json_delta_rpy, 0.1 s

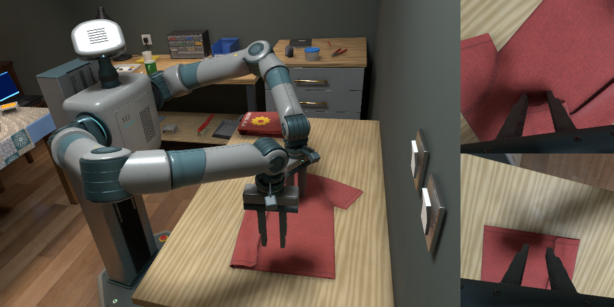R 689 -243 896, 0 0 -100, -98 -18 0, 36. L 675 44 822, 0 0 -100, -47 -88 0, 40. Base. Camera 916 -883 1572, -39 77 -51, 91 39 -10

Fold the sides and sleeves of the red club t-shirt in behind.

{"left": {"position": {"x": 2.6, "y": -0.6, "z": 7.6}}}
